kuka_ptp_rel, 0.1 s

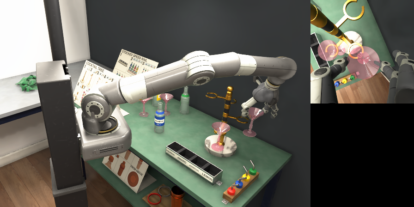R joints 30 62 44 49 -48 96 -25, 774 -71 256, 0 34 -94, 100 -8 -3, 71, tips 0 -50 176, 30 94 176, 0 45 178, -30 96 176. Torso joints 832. Base. Camera -97 -917 879, 34 81 -47, 93 -37 3

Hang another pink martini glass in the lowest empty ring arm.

GRIP(56.1)
